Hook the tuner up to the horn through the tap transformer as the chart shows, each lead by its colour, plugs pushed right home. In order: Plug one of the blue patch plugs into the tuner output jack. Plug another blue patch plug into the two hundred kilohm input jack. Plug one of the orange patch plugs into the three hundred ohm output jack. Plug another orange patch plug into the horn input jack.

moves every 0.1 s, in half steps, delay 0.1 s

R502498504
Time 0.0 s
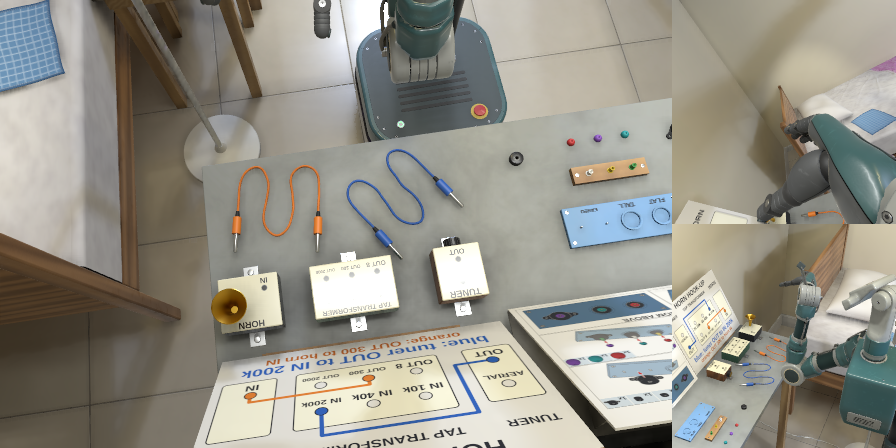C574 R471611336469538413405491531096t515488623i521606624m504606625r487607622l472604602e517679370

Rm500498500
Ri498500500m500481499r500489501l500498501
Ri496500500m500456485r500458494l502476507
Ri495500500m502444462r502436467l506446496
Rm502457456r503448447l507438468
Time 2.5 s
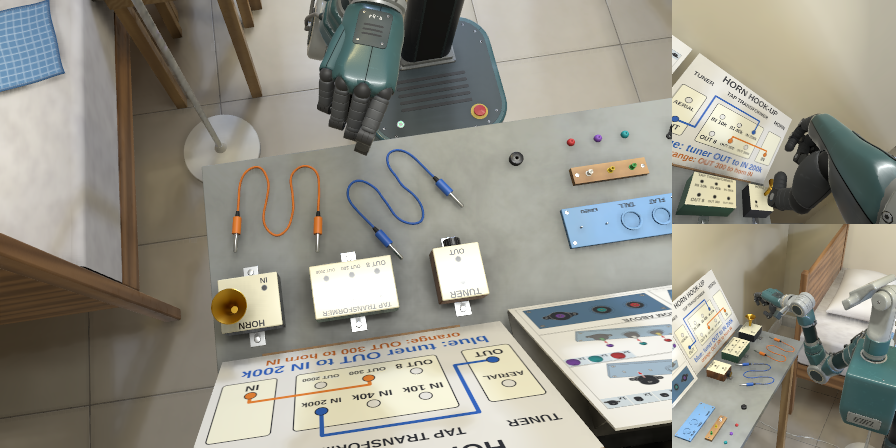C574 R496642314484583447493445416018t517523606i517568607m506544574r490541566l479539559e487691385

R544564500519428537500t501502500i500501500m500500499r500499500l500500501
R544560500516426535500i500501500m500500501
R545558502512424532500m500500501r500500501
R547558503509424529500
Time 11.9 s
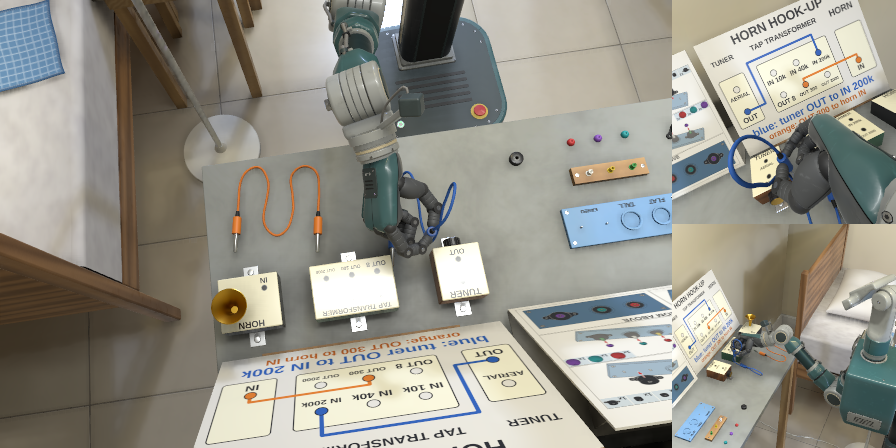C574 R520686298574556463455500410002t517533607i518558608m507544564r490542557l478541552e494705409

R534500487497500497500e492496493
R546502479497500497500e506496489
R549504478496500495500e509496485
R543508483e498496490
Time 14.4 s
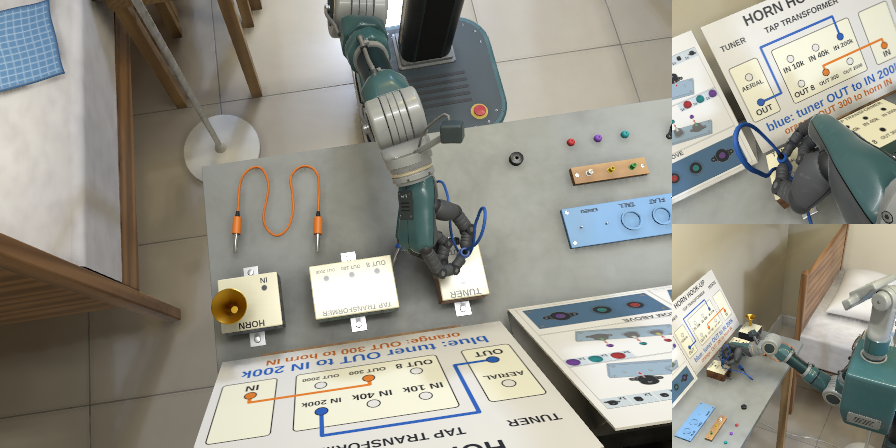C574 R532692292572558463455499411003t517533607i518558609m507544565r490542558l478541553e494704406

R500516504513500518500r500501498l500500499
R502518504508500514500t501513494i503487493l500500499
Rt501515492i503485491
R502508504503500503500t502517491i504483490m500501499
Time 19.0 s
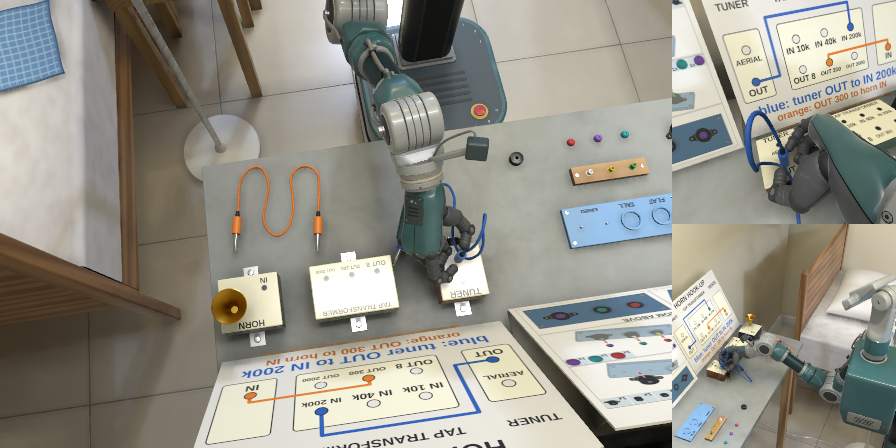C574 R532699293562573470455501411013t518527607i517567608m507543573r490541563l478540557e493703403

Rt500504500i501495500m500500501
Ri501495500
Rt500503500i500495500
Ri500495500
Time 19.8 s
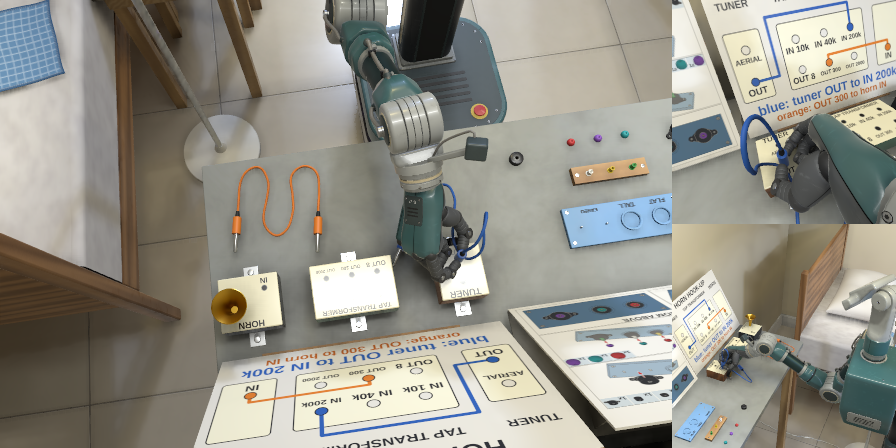C574 R532699293562573470455501411003t518533607i518559609m507543574r490540566l479539560e493703403

Rt501509494i502488493m500500497r500501498l500500498
Rt502516490i504481488r500500497l501500497
Rt502518489i504480487m500500497
Rt502519489m500500497r500500497l501501497
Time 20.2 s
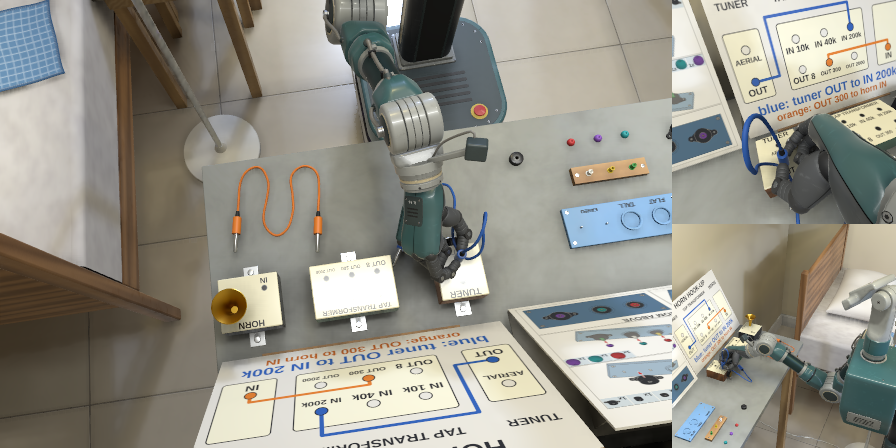C574 R532699293562573470455501411002t518534606i518558608m507543572r490540564l479539558e493703403

Ri504480486m500500497r500500497
Rm500500497l500500498
Rm500500497r500500497l500500498
hold
Rm500500497r500501497l500501498
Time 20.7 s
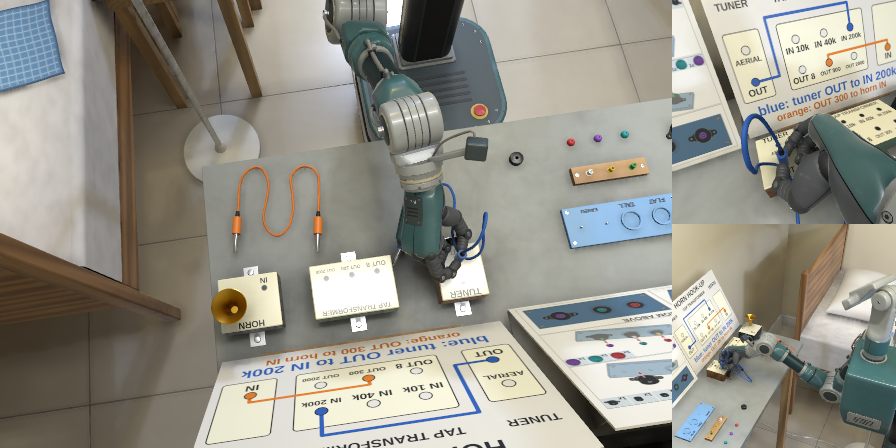C574 R532699293562573470455501411002t518534606i519558609m507543567r490540560l479540554e493703403

hold
hold
R503490501i504479485m500501498r500501498l500501498
R503482501
R503474501
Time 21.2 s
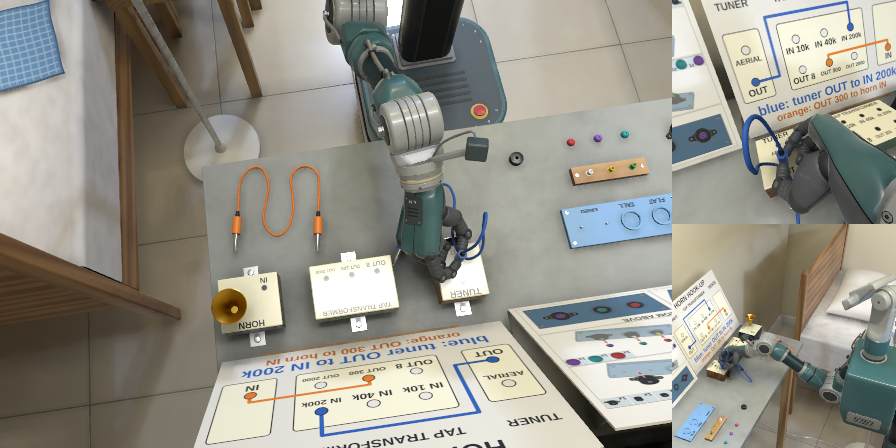C574 R532699293562573471455502411002t517534606i519558609m507544564r490541557l478541552e493703402

R502468504t504519488m500501499r499501499
R502462504
R501464502
R499484503
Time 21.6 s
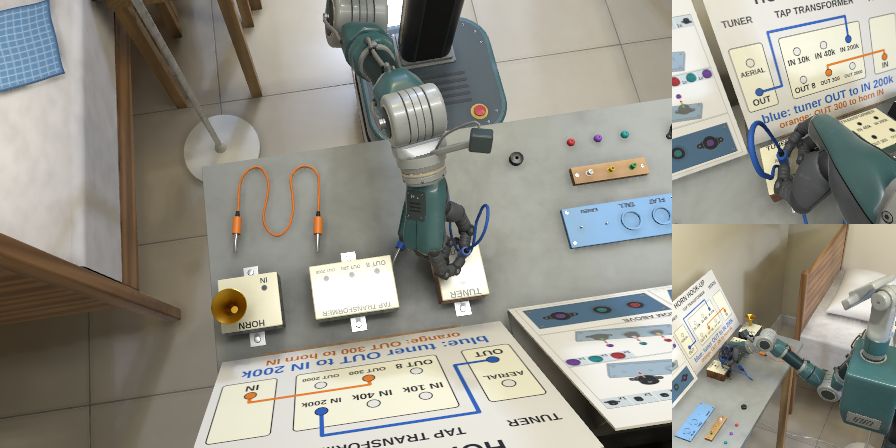C574 R532692293562572470455501411002t516534606i519558609m507545563r490542556l478541551e493702400

Rt504521487i504478484r500501500
hold
hold
hold
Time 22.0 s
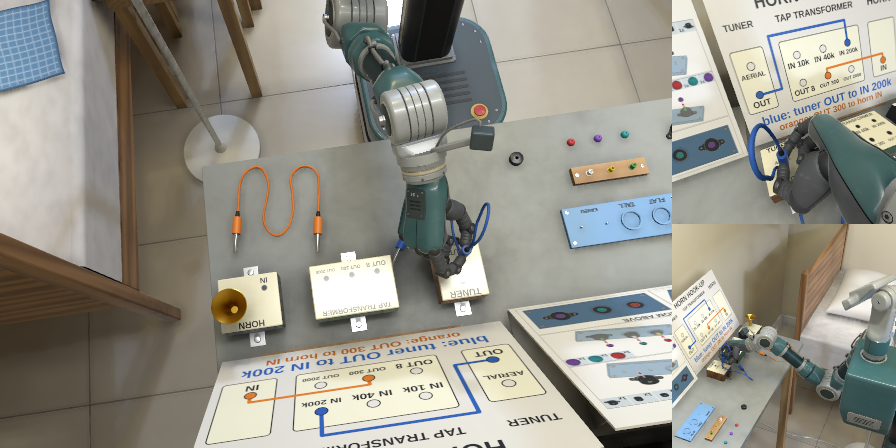C574 R532692293562573470455501411002t516534607i519558609m507545563r490543556l478541551e493701399

hold
hold
R509490509
R517482519t504518490i503481487
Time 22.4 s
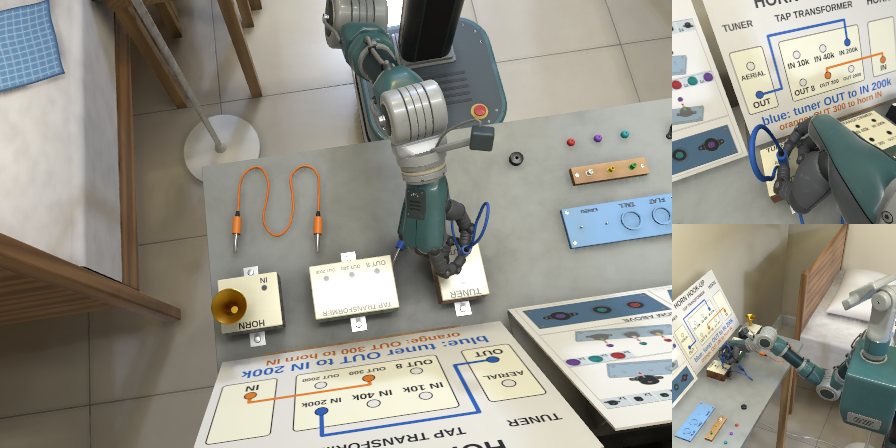C574 R532692293562573470455501411002t516534606i519558609m507545563r490543556l478541551e493701399

R527484531t504515491i503483489
R534492542t503513493i502485491
R537498543t503512493i502486491
R535500539t502511494i502487492e496506520
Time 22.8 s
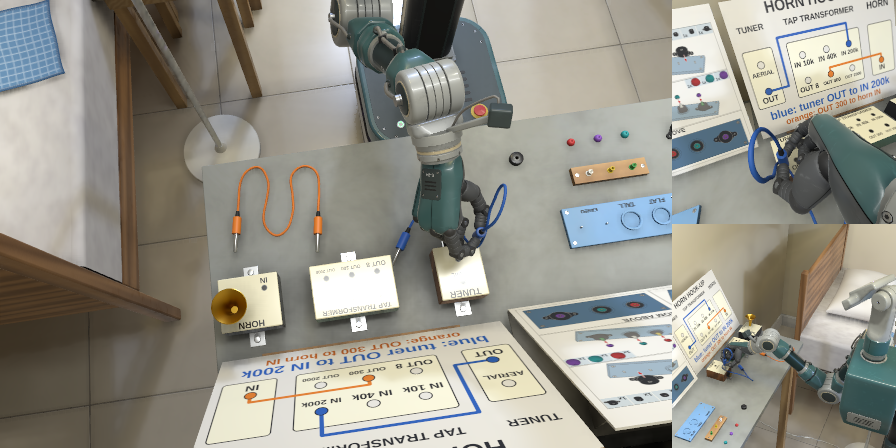C574 R538689300562573470455501411002t516534607i519558609m507545563r490543556l478541551e495703401

R528502533i501488493e482502513
R518502525t502510495e482500508
R510500513t503508497i495492495e491500504
R504498505t503505498i499493496
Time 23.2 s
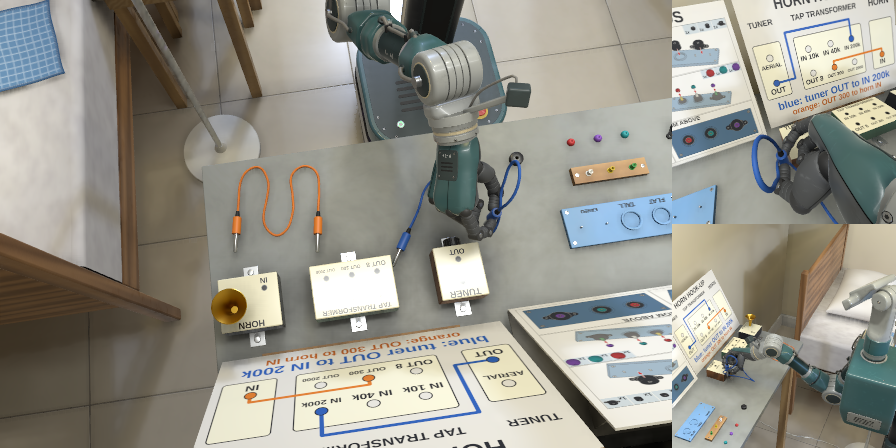C574 R543690306562573470455501411002t515534606i519557610m507545563r490543556l478541551e494704405

Rt502504498i500494496
Rm500500501l500500501
Rr500500501
Rt501505497
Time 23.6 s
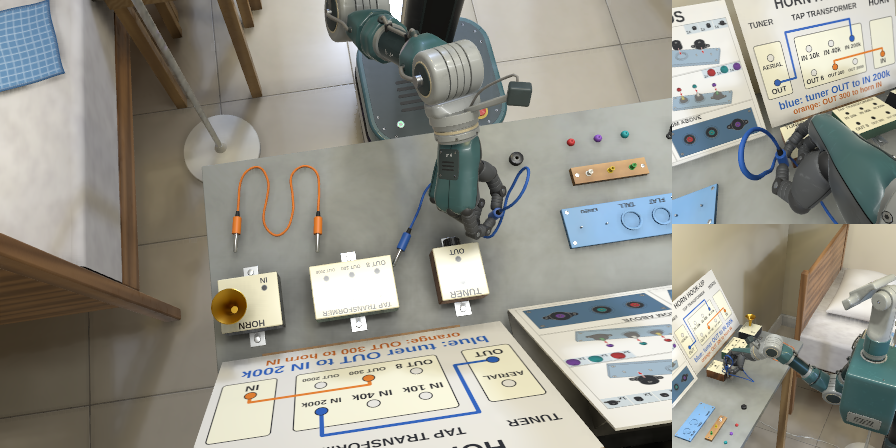C574 R543690306562573470455501411003t517533607i518557609m507545563r490543556l478542551e493704405

hold
Ri501493496
R502500505t500506497r500500499
R508504514
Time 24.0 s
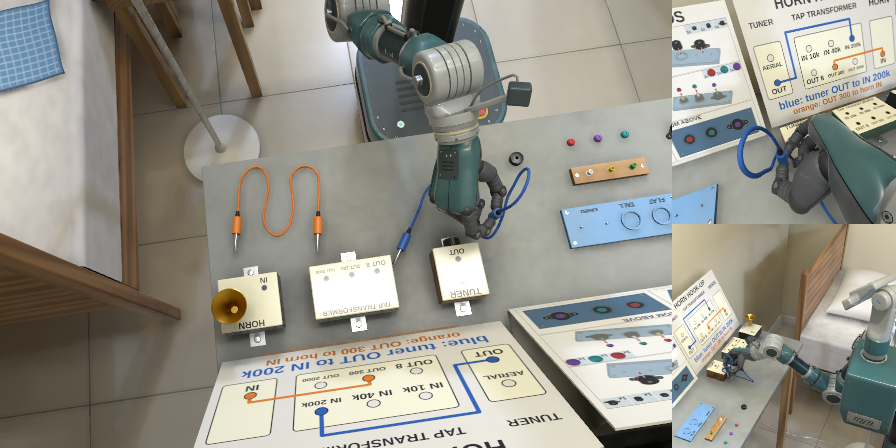C574 R543690306562573470455501411003t517533607i518557609m507545564r490543557l478542552e494704405

R513510523m500500499l501500499
R516520521499500498500
R518530511t501507497
R514532492i502492496
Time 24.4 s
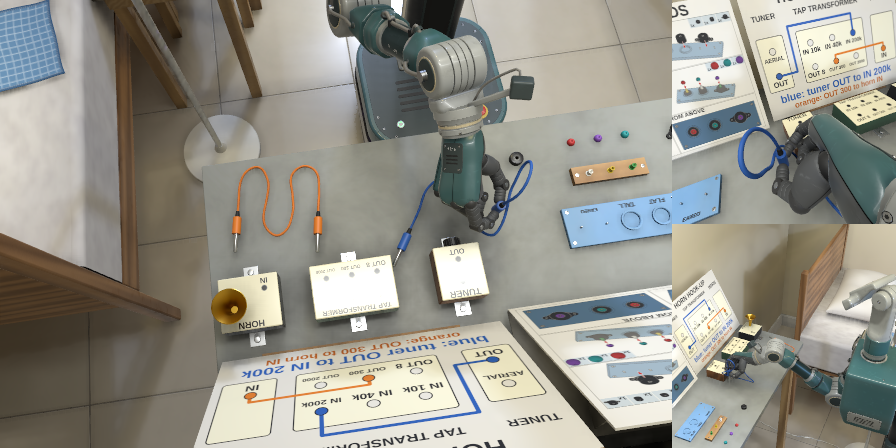C574 R545693310562572470455501411003t517533607i518557609m507545563r490543556l478542551e494705409

R507526473497500499500
R499512459
R493498455
R491490456t501508496
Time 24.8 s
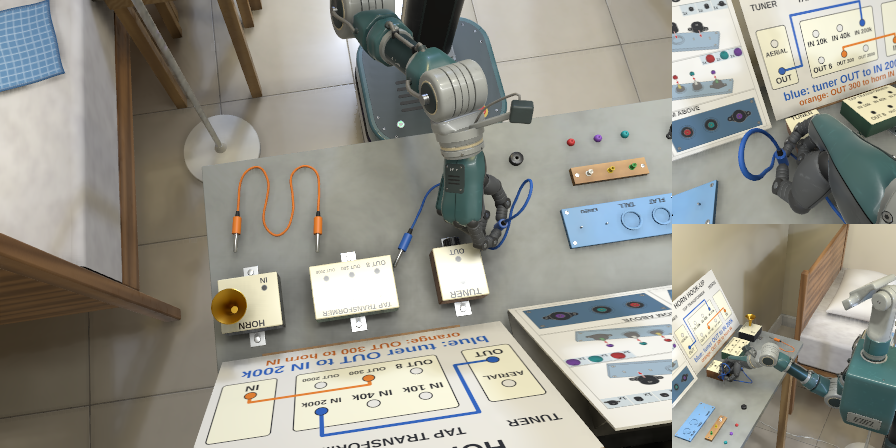C574 R546697303563572469455501410003t517533607i519557609m507545563r490543556l478541551e496705408

R493484459i501492495
R493470470497500499500
R489460485i501491495
R475468494
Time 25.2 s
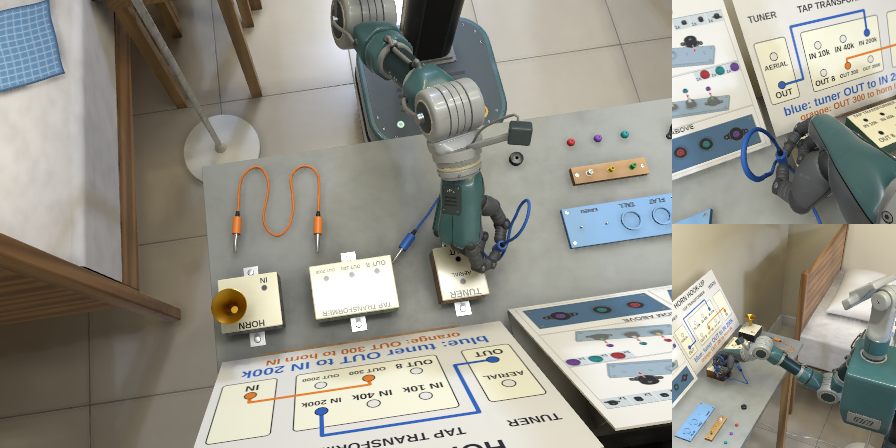C574 R544693295563571469456500410003t517533607i519557609m507545563r490543556l478541551e496702400

R463482495
R456494496499500498500t501509496
R459500497e467496504
R466504498
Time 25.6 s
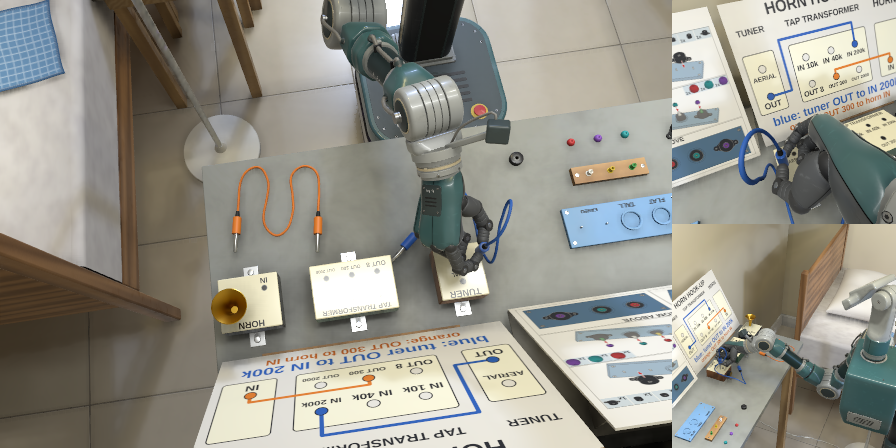C574 R536690293564570469456500410003t517533607i519557609m507545563r490543556l478541551e492700399

R478502499t501509495
R489500501
Ri501490494
hold
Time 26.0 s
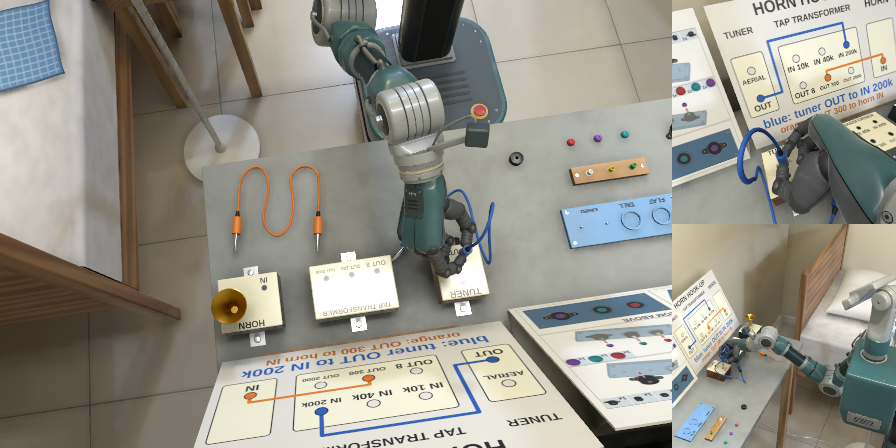C574 R532690293564570469456500410003t517534607i519557609m507545563r490543556l478541551e488700399

hold
hold
R503502501
R504504498
R502510499
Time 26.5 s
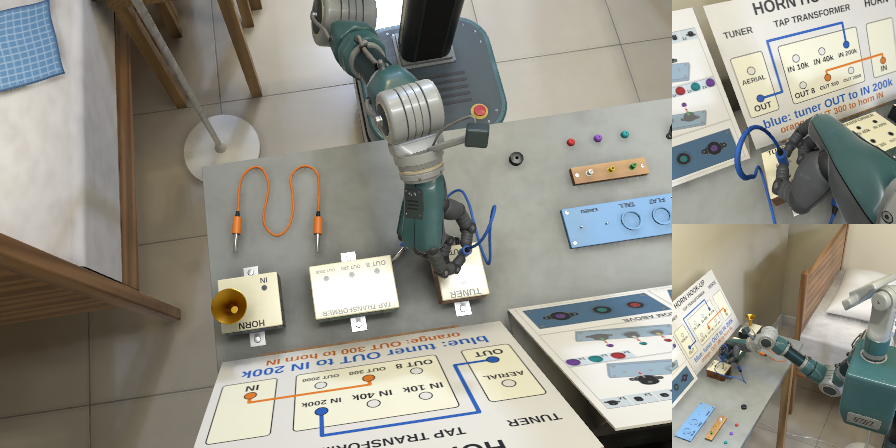C574 R532691293564570469456500410003t517533607i518557609m507545563r490543556l478541551e488700399

R501512502
R502514504
R501512502
R501508502
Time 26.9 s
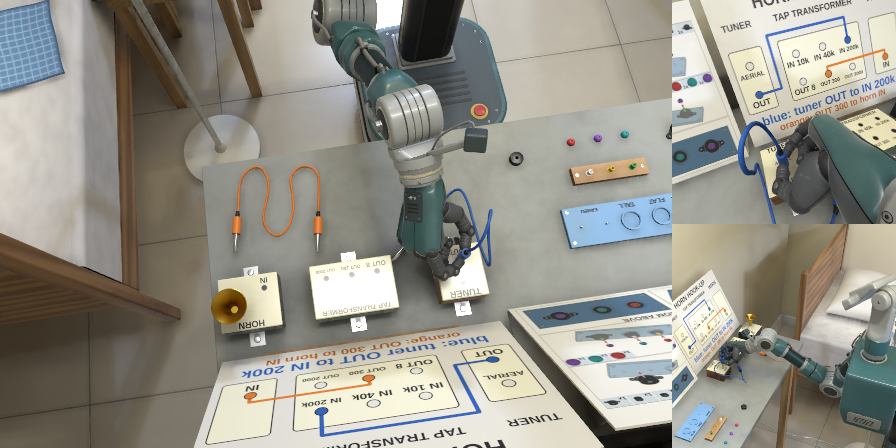C574 R532693292564570469456500410003t517533607i518557609m507545563r490543556l478541551e488701400

hold
hold
hold
hold
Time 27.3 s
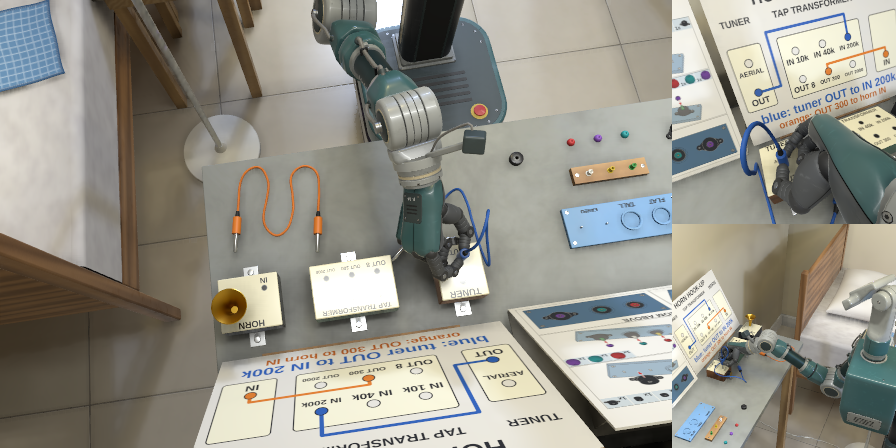C574 R532694292564570469456500410003t517533607i518557609m507545563r490543556l478541551e488701401

Rt500505498i501495498
Rt499500500i500499500
Rt500499500i500501500
Rt500498500i500502500
Rt501497500i500503500
Rt500497500i499503500
Rt500493500i499508499m500499504r500499502l500500502
Ri499506499m500499506r500498506l500499503
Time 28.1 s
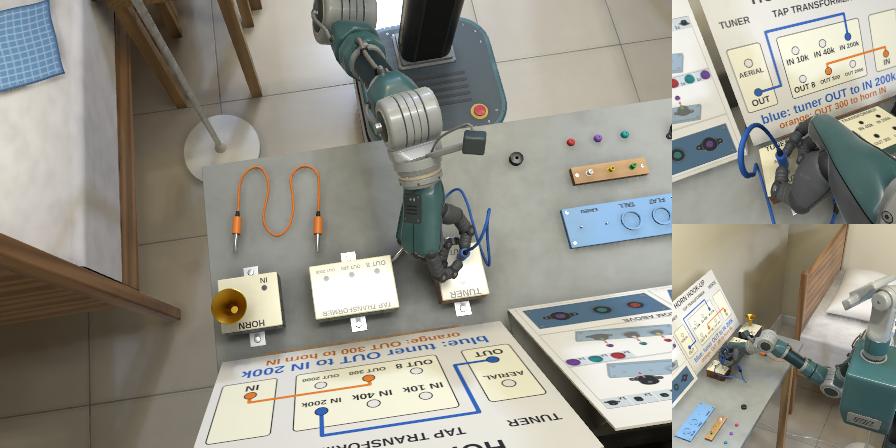C574 R532695292564570469456500410008t517530607i518560610m507545563r490543556l478541551e488701401

Rt500497500i500504499l501498506
Rt500502499m500500506r500499503l501498505
Rm500500505r500500502l500500503
R501496502m500500505r500500502l500500502
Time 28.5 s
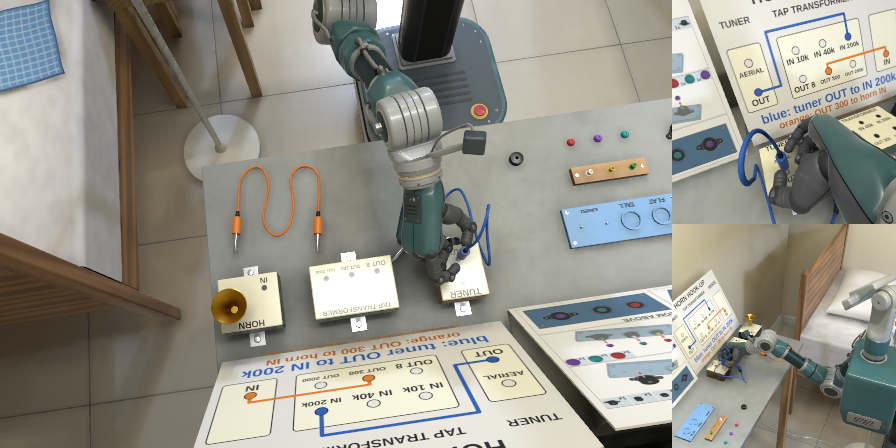C574 R532695292564570469456500410014t517526607i517566608m507544569r490541562l479540556e488701401

R502492504r500501503l500500502
R502488505500502504500r500500502
R502490505r500500502
Rl500500501
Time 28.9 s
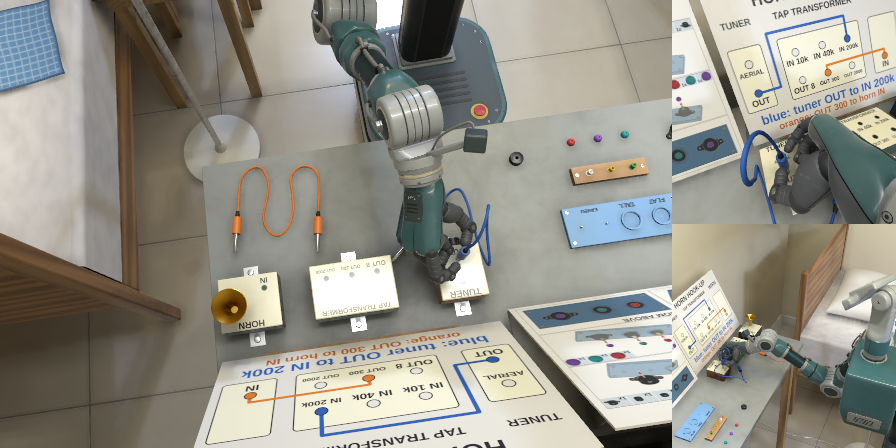C574 R532694293563571468455500411012t517528606i518566608m507544574r490541565l478539559e488701400

R501498502
hold
R501498502
Rt501504501i501494500
hold
Ri500494499
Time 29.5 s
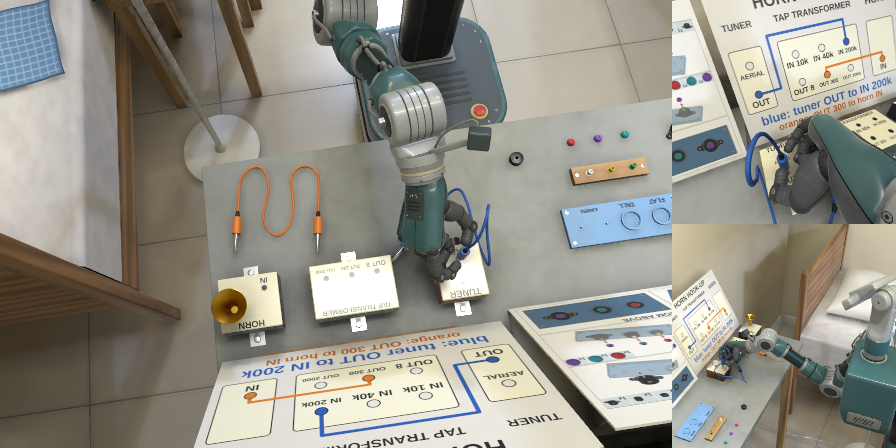C574 R532693293562572468455500411011t517528606i518565608m507544574r490541566l478539560e488701400

Rt500503500i500494500
Ri500495500
Rt500502500i501495500
Rt501502498i501497497
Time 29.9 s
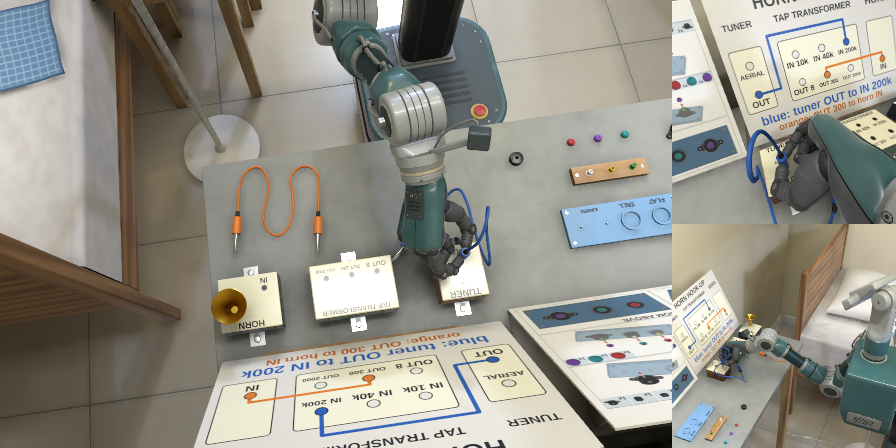C574 R532693293562572468455500411004t517532607i518558609m507544574r490541566l478539560e488701400

Rt501510494i502490493m500500497r500500498l501500498
Rt502518489i503484488r500500497
Rt502519489i504482488m500500497l501500497
Rt502520488i504480487m500500497r500500497
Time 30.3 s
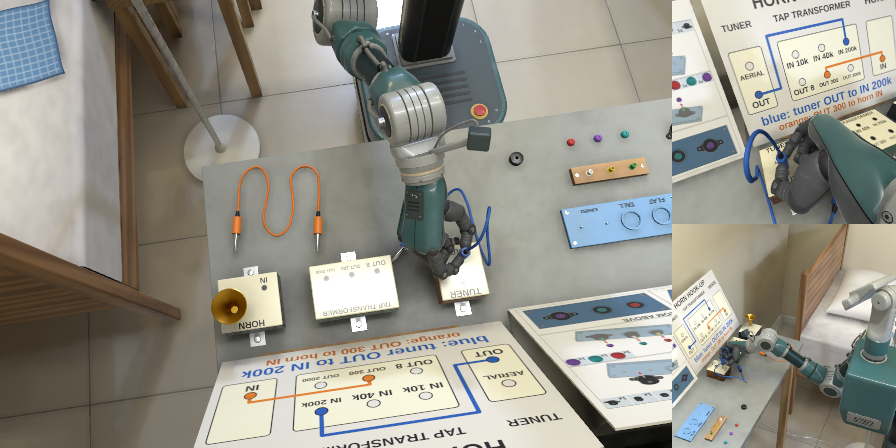C574 R532693293562572468455500411003t518533606i518557608m507544572r490541564l479539558e488701400

Rt502520488m500500497r500500497l501500498
Rm500500497l501500498
Ri504480486m500500497r500500497l500500498
hold
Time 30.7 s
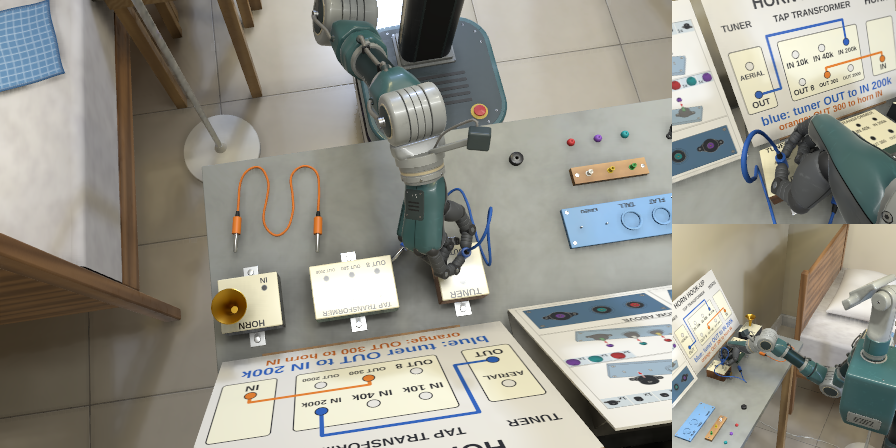C574 R532693293562572468455500411002t518533607i519557609m507544568r490541561l479539556e488701400

Rm500500497r500501497l500500498
hold
Rm500500497r500501498l500501498
hold
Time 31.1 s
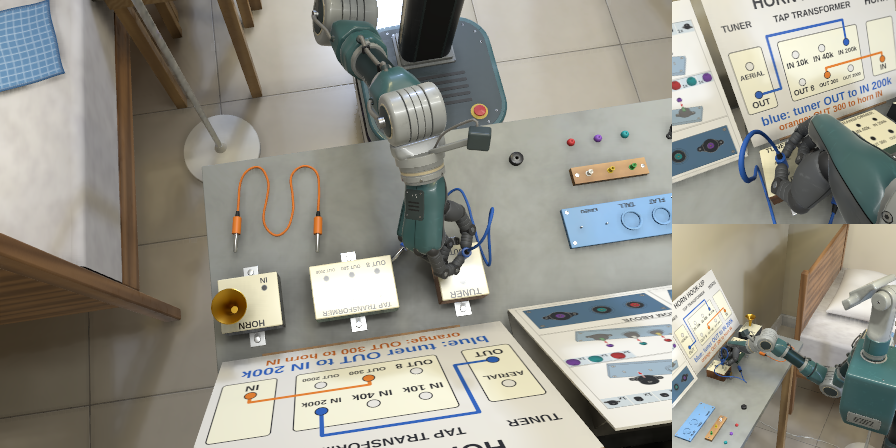C574 R532693293562572468455499411002t518533607i519557608m507544565r490541558l479540553e488700400

hold
Rt502521486m500501499r499501499l500501499
R502500504
R502504504
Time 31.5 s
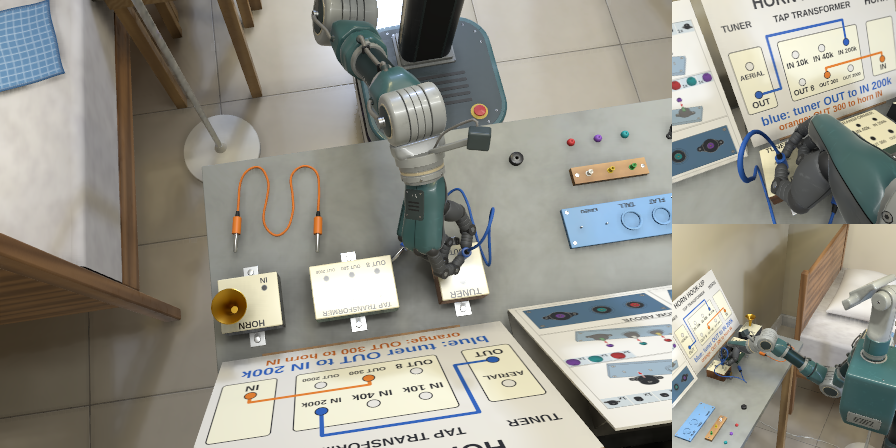C574 R532693293562572468455499411002t518533607i519557608m507544563r490542557l478541552e488701400

R501508502501498502500
R501514502503498501500
R502516504
R502520504
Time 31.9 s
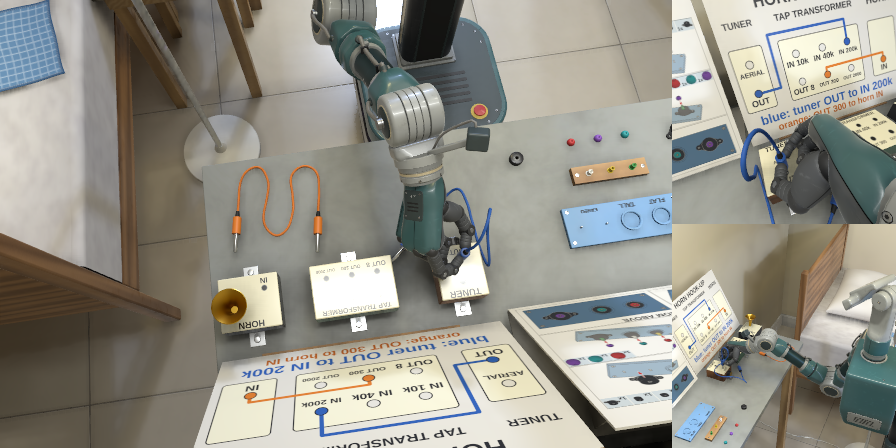C574 R531694293562572469456499410003t519533607i519557608m507545563r490542556l478541551e488700400

R503516503
hold
hold
R503514503
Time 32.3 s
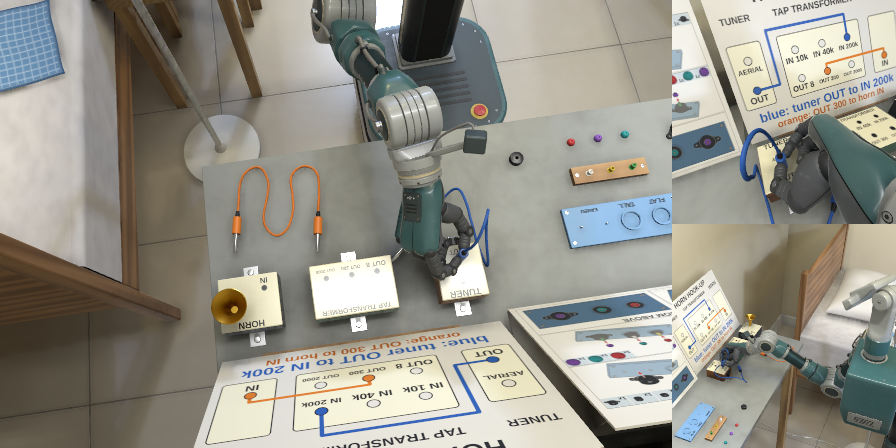C574 R531695293562572469456500410003t519533607i519557608m507545563r490542556l478541551e488701401

R501518502
R502526504
R502532504
R503538503
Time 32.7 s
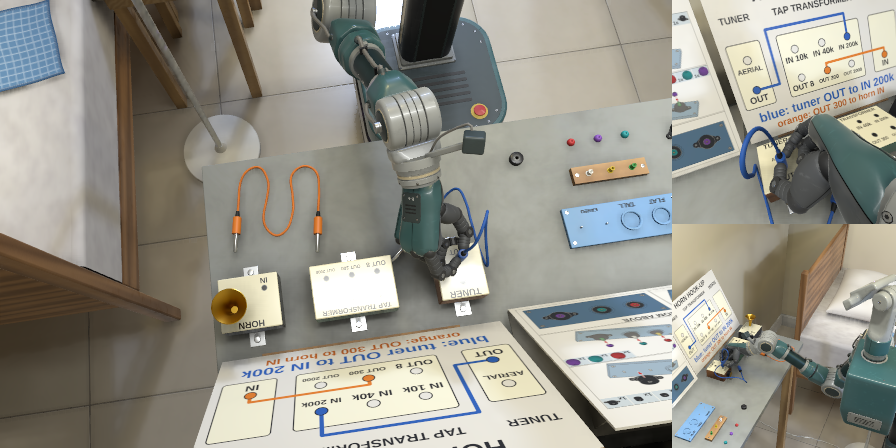C574 R531696293563571468456499410003t520533607i519557608m507545563r490542556l478541551e488701402

R503532503
R503526503
hold
hold
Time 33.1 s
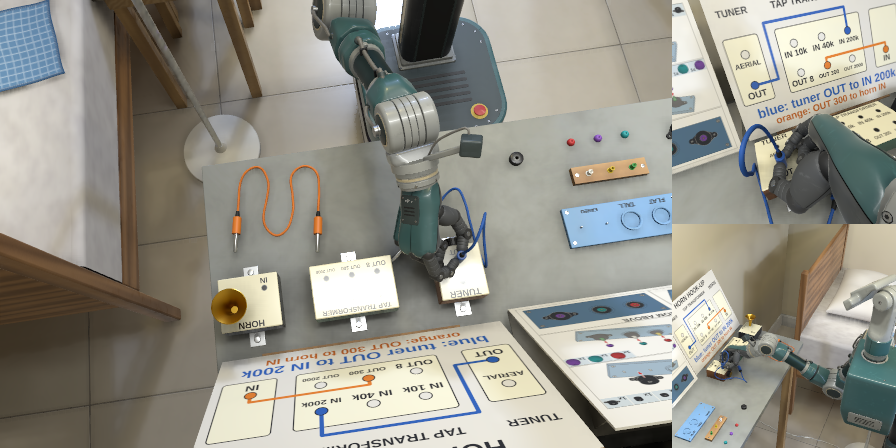C574 R531699293563571468456499410003t521533607i519557608m507545563r490542556l478541551e488702403

R503518503503500501500t499511494i502489494
R503510503501500502500t499500500i500499500
R503504503t500499500i500501500
R503498503500500500500t500498500i500502500
Rt500497501i500502500
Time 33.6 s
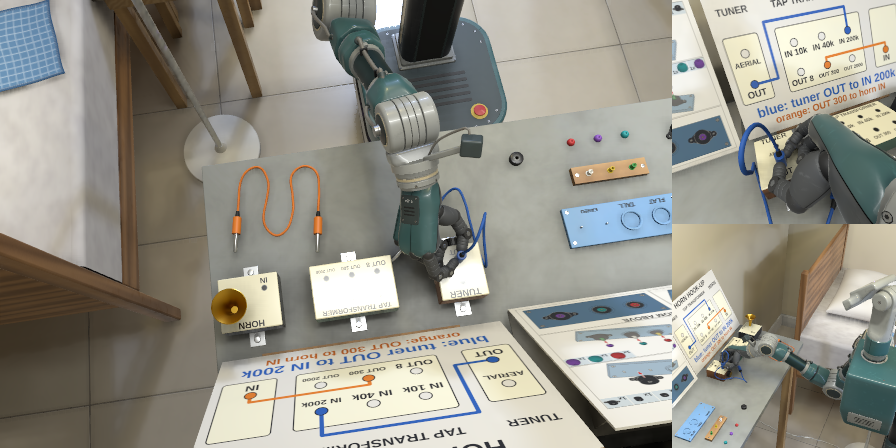C574 R531699293562572468456499410003t521533607i518557608m507545563r490542556l478541551e488702403

R501492502t500498500
R488492508t500498500i500501500
R476490515500502500500t500501500i500501500m500500501
R470488520501516506500t498502500i500502500m500499505r500499504l500499504
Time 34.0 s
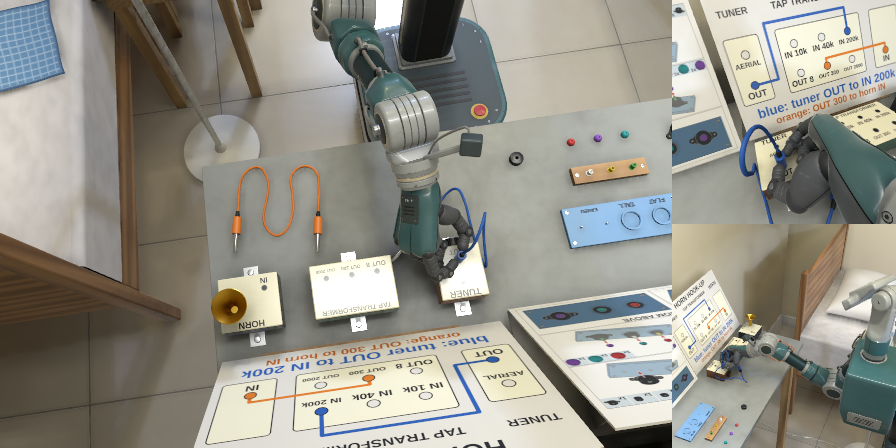C574 R530698293563571468456499410007t521530607i518559608m507545563r490542556l478541551e487702404

R470484520500534513500t497503500m500499506l500499503
R471476522502548514500m500500506r500499507l501497504
R467470524506558513500m499500506r500499505l501498503e546508495
R467472528511564510500m499499505r500499505l501499503e528494474
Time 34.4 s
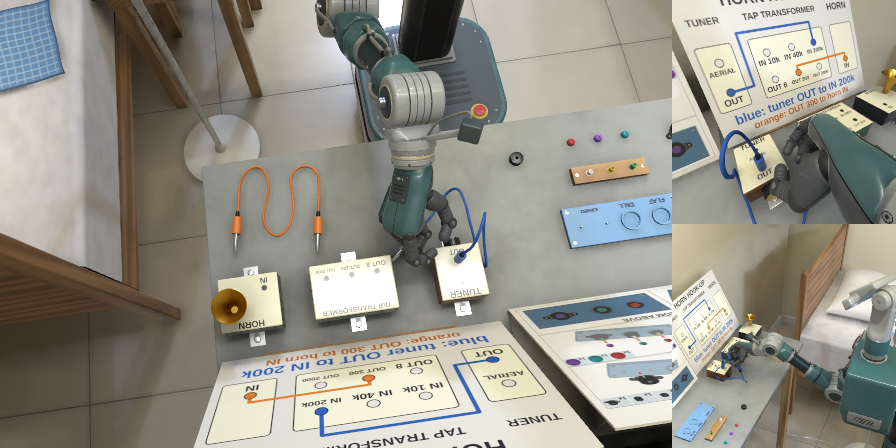C574 R523695297549575457437496422005t519532607i518561608m507544568r490541561l478540555e491704407

R469480529519564509500t499500500m500499504r500500502e525486458
R478502523526560508500m500500502r500500502l501500502e520480447
R491524513527554507500l500500502e528478446
R495532504526544508500
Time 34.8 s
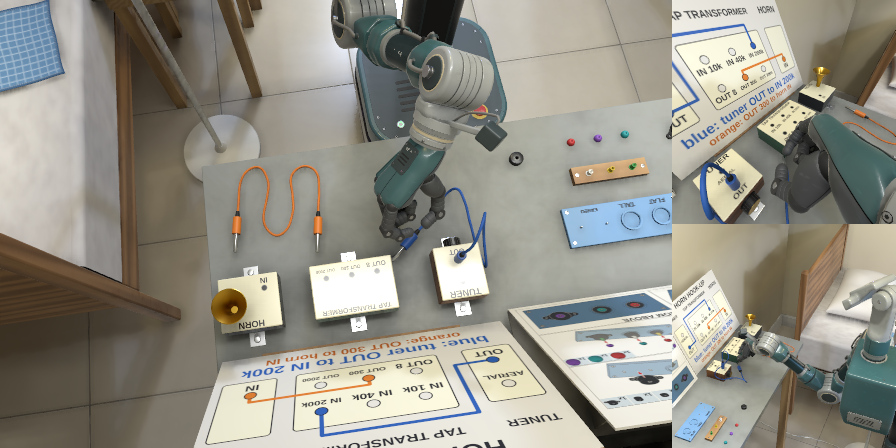C574 R515693302523584451410500457005t518533607i518561608m506543574r490540565l479539558e497702399

R500526500523534507500
R501520497518524505500
R501516497511514504500
R502510499505506502500
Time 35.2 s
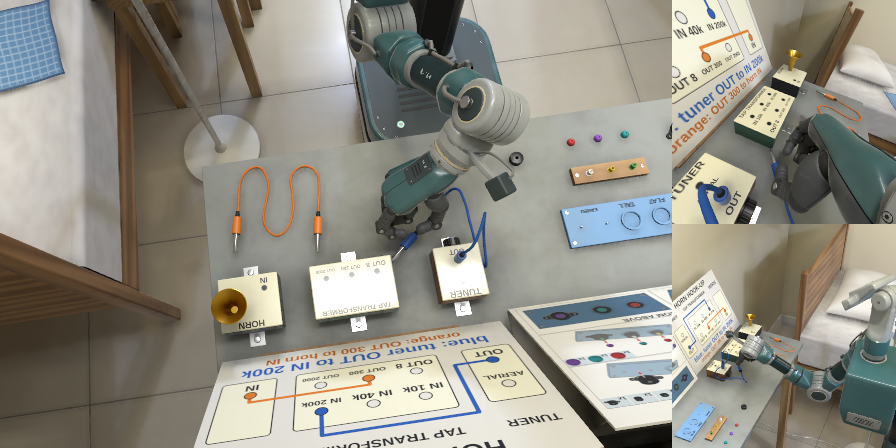C574 R514699302508592461402501482005t518533607i518561608m506544574r490540566l478539559e504698391

hold
hold
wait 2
R501502502
R501506502
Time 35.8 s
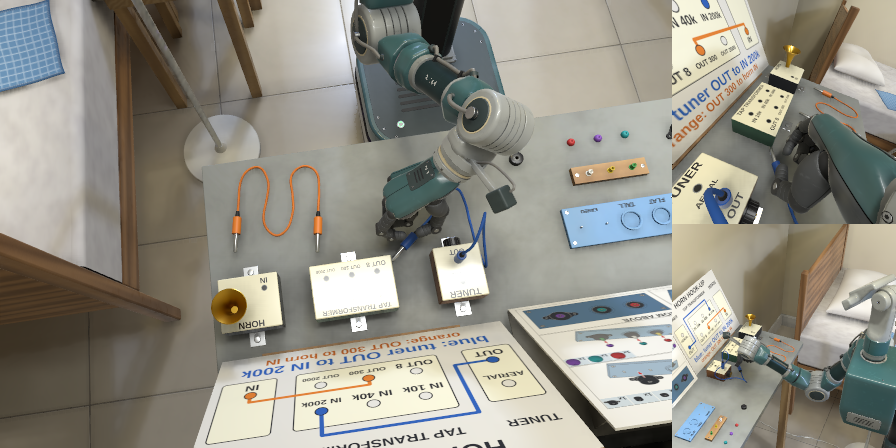C574 R514701302506593463401500485005t518533607i518561608m506544574r490540566l478539559e505698391

R501510502
R501510502
R501510502
R501510502
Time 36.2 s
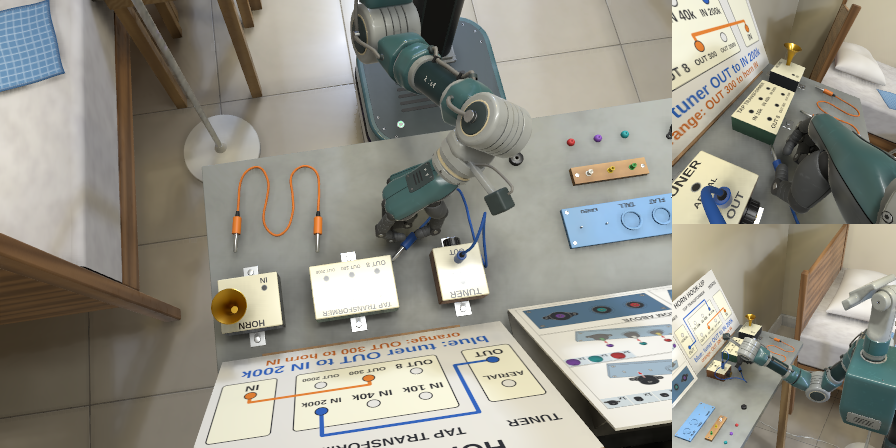C574 R514703302506593463401500485005t518533607i518561608m506544574r490540566l478539559e505698391

R501510502
R502510504
R502512504
R501512502
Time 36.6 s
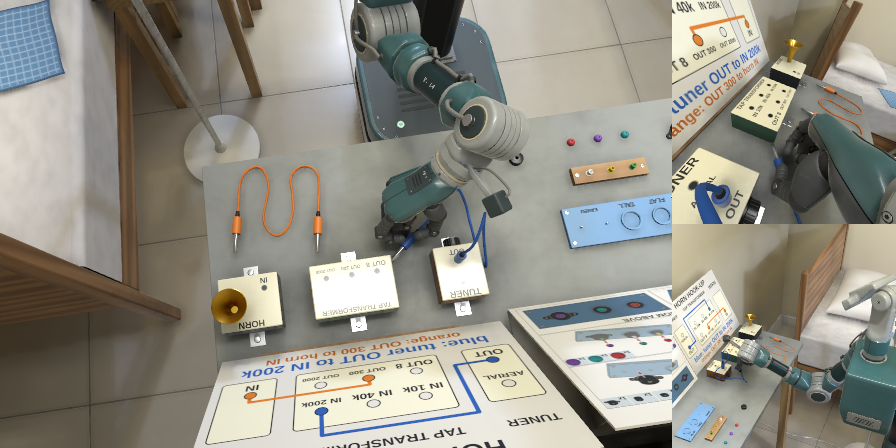C574 R514705302506593463401500485005t518533607i518561608m506544574r490540566l478539559e505699393

R503510501
R503508501
R501510502
R501510502
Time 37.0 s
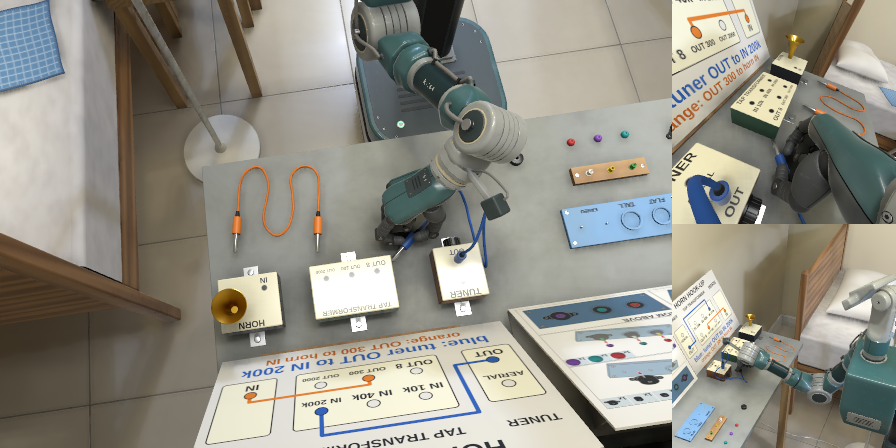C574 R514708302506593463401500485005t518533607i518561608m506544574r490540566l478539559e505700394

R502510504
R501498502t500500499i499500500
hold
hold
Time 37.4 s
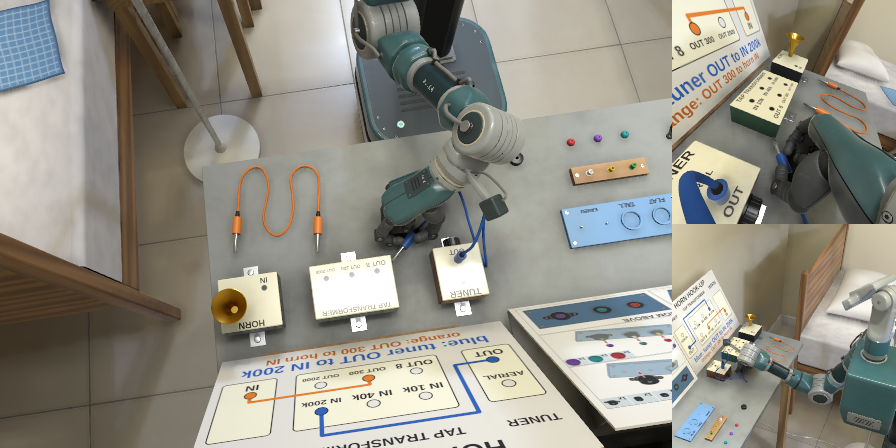C574 R514709302506593463401500485005t518532607i518561607m506544574r490540566l478539559e505700394

hold
R502498504
hold
hold
